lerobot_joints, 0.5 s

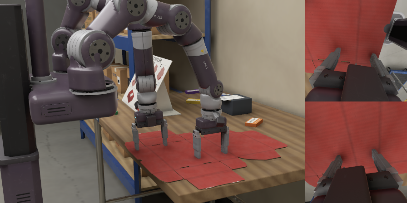R joints -13 46 47 61 0 26 -78, 472 -94 15, 0 0 -100, 100 2 0, 94. L joints -31 23 64 90 -73 0 9, 303 43 25, 4 -2 -100, -99 11 -4, 94. Torso joints 776. Base. Camera -142 -1224 494, 33 92 -23, 94 -35 -3
{"right_j1.pos": -13.0, "right_j2.pos": 46.0, "right_j3.pos": 47.0, "right_j4.pos": 60.8, "right_j5.pos": 0.0, "right_j6.pos": 26.1, "right_j7.pos": -77.9, "right_grip.pos": 100, "left_j1.pos": -31.5, "left_j2.pos": 23.3, "left_j3.pos": 64.1, "left_j4.pos": 89.7, "left_j5.pos": -73.3, "left_j6.pos": 0.4, "left_j7.pos": 8.7, "left_grip.pos": 100, "t1.pos": 776.0, "forward.pos": 0.0, "left.pos": 0.0, "turn_left.pos": 0.0}

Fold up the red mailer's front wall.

{"right_j1.pos": -13.0, "right_j2.pos": 44.3, "right_j3.pos": 47.1, "right_j4.pos": 61.9, "right_j5.pos": -0.1, "right_j6.pos": 26.7, "right_j7.pos": -77.8, "right_grip.pos": 100, "left_j1.pos": -31.5, "left_j2.pos": 23.3, "left_j3.pos": 64.2, "left_j4.pos": 89.7, "left_j5.pos": -73.3, "left_j6.pos": 0.4, "left_j7.pos": 8.8, "left_grip.pos": 100, "t1.pos": 776.0, "forward.pos": 0.0, "left.pos": -0.1, "turn_left.pos": 0.0}
